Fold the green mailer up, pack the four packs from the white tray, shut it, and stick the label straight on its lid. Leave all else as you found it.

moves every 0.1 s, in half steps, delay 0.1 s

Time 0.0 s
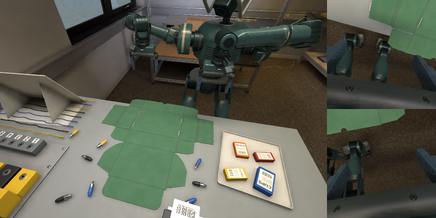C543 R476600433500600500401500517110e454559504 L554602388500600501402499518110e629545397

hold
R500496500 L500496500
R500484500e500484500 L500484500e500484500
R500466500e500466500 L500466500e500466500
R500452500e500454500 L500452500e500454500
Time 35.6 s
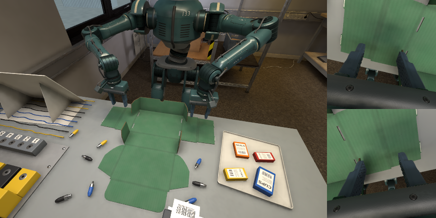C543 R441629392502600500403502523064e406567459 L546630370498600501402498518063e603548413

R423578497497494494500 L568578464501506506500
R452556499 L544558479
R482522500
L502500500498500500500
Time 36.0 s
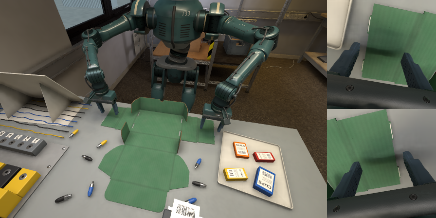C543 R430640392505600499402505520070e404571462 L556641366495600502402495520070e606555414

hold
R502502500 L500502500
R504514502 L500514504
R508524503500498500500 L501526510500498500500
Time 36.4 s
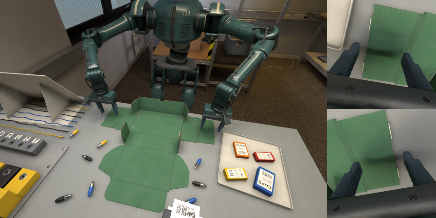C543 R430641392505600499402505520070e404571462 L556642366495600502402495521070e607555414

R510528503 L499528510
R510522501 L495522507
R512516499 L488514503
R514510496 L486510502e485496494
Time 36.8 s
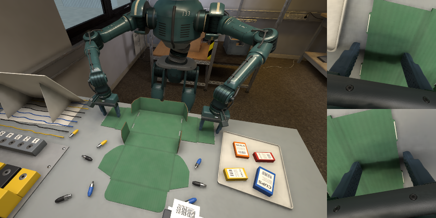C543 R433646392505600499402505520070e406573462 L556646368495600501402495520070e606557414

R516506496 L480508504e485498494
R520506496500500498500 L474508505
R518506496
L484508504
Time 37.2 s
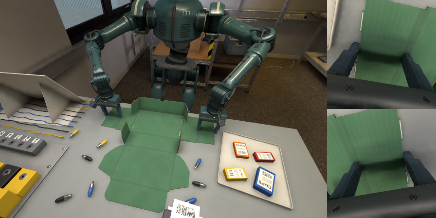C543 R434646392503600499402503520072e407574461 L554647368498600501402497519072e603556413

hold
hold
R514494496 L486496504
R516484496 L486484504
R518470496 L484470504
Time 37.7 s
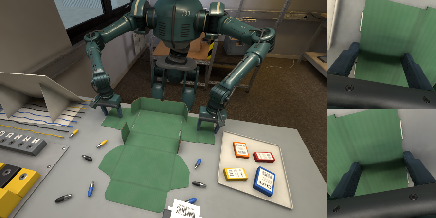C543 R434645392503600500402503520072e406573461 L554646368498600501402498519072e604556413

R522462498 L480460504
R528456495 L474456505
R532456494 L469456508
R540456493 L463456508
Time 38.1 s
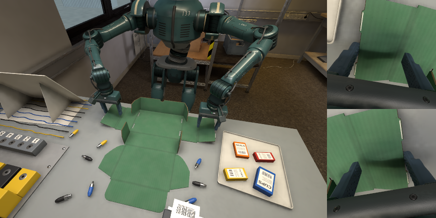C543 R437636391503600499402503520072e406570460 L552637368497600501402497519071e605552413

R538466494 L463464508
R512496499 L490494503e500494500
R478530504 L522528496e513510505
R461558508 L539556492e519524508
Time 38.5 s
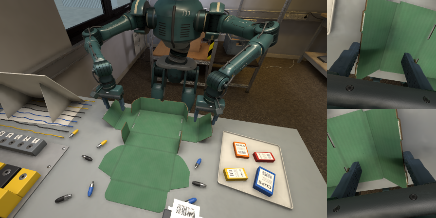C543 R438634391504600499402504520070e406569460 L551635368496600501402496520070e605551413

R463564508 L537564492e512534503
R478552504 L520552496e502528502
R496532500 L502532500e494516497
R512516497e507504493 L486516502
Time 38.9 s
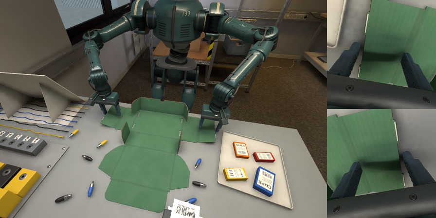C543 R433644392505600499402505520070e406574462 L555645368495600502402495520070e605556413

R518504496e507496491 L482504502
R522484496 L480484504
R524470495 L479470506
R532462494 L471460507
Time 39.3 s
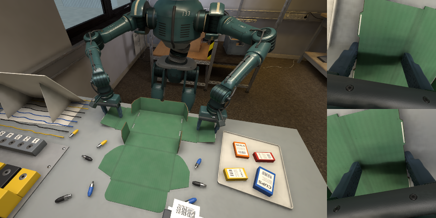C543 R435643392504600499402504520072e406572460 L553644368496600501402496519071e604555413

R538464494 L465464508
R542472493 L459472511
R543482491500498496488 L457480511500502504488
R539492492 L461492508
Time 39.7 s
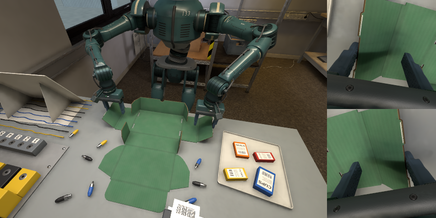C543 R442636390504600499402504520069e408570458 L546637369496600501402496520068e602552412

R534498494500500498467 L469498508502500502467
R526512495502500504500 L474512505502500496500
R518522498503500508500 L484518502499500492500
R508508497501500506500 L492508501497500494500
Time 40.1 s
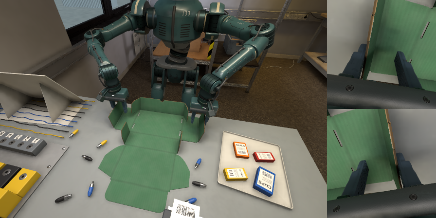C543 R447636389502600500402502520038e411570455 L541637370498600501402498520038e597552411

hold
hold
hold
R494502501500500500464 L506502499500500500464
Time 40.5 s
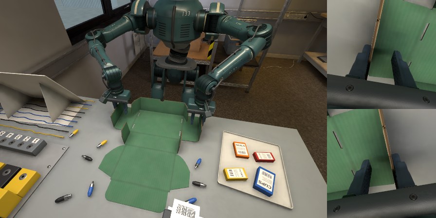C543 R447637389500600500402500520036e412570454 L541638370500600500402500520035e597552410

R486504504 L514504496
R482504504 L518504496
R484502504 L516500496e508494503
R492488501 L508488499e504488502
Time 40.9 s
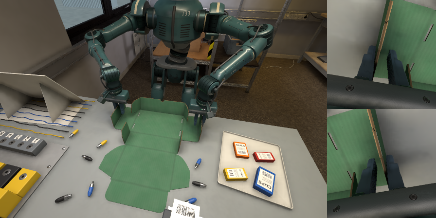C543 R444637390500600500402500520008e410570456 L544638370500600500402500520012e599552411

R502472500 L498472500e502482502
R512456497 L488458503
R520448496e503474492 L480448504500500500500
R532446494e510468483 L469444508
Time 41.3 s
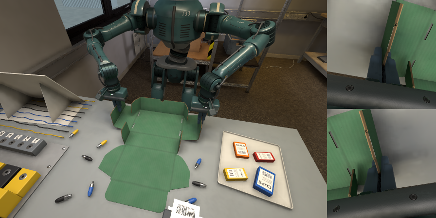C543 R445631390500600500402500519002e410567455 L544632370500600500402500520002e599547411

R541448491e516472480 L459446509
R551454490e524484477 L449454512
R561460487e531486472 L441460513
R565472487 L437474513
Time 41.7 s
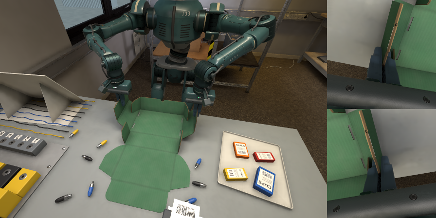C543 R453621388499600500402499519002e414562451 L535622372501600500402501520002e593542410

R561484487 L441484513
R539492492 L461492508
R512498499500502498528 L486498504500502502528
R482502504 L518502496
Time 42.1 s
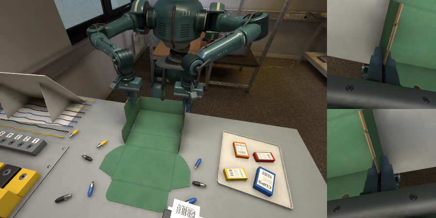C543 R463618386499600500402499519003e419562447 L525619374501600500402501520007e588542409

R460504507500502498540 L539506492500500502539
R451506510500500500534 L549506488
R453504509 L545504491
R472502505 L528500495
